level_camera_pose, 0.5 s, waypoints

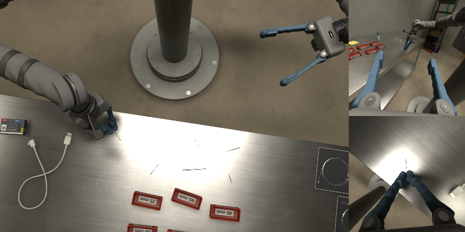R -209 943 84, 22 94 -26, -76 0 -65, 2. L 255 754 250, -94 12 -33, -33 1 94, 124. Camera 1808, -1 99 13, 100 1 0
R448736271522594474424500435002 L564689312406512467467501594124

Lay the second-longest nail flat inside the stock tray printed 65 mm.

R452736279503596473400501491003
